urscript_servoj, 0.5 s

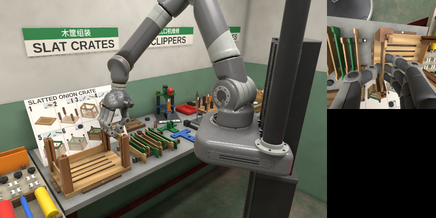R joints 36 23 39 122 -19 40 -63, 525 28 150, 9 16 -98, 50 84 18, 1, tips 0 -10 174, 30 15 177, 0 15 177, -30 15 177. Torso joints 762. Base. Camera 54 801 570, 29 -89 -34, -95 -31 0
servoj([0.6277, 0.4006, 0.6726, 2.1343, -0.3318, 0.6930, -1.0941])
rq_move(253)
set_thumb([0.000, -0.010, 0.174])
set_index([0.030, 0.015, 0.177])
set_middle([0.000, 0.015, 0.177])
set_ring([-0.030, 0.015, 0.177])
set_torso([0.762])
set_base([0.000, 0.000, 0.0000])

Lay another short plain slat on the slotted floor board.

servoj([0.5040, 0.5696, 0.5314, 2.1538, -0.4093, 0.4714, -0.9466])
rq_move(255)
set_thumb([0.000, 0.000, 0.169])
set_index([0.030, 0.009, 0.175])
set_middle([0.000, 0.009, 0.175])
set_ring([-0.030, 0.009, 0.175])
set_base([0.000, 0.000, 0.0004])
